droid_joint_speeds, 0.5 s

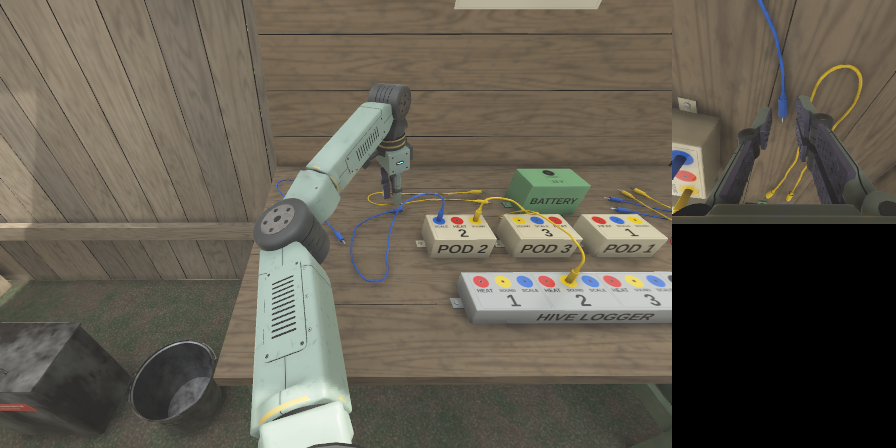R joints -16 89 65 56 99 102 -145, 885 -153 61, 5 -17 -98, 96 28 0, 26. Torso joints 614. Base. Head 0 40. Camera 241 0 503, 77 0 -64, 0 -100 0

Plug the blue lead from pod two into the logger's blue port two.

[-0.03, -0.10, 0.06, 0.07, 0.03, -0.08, 0.02, 0.78, 0.000, 0.000, 0.000, 0.000, 0.00, 0.00]
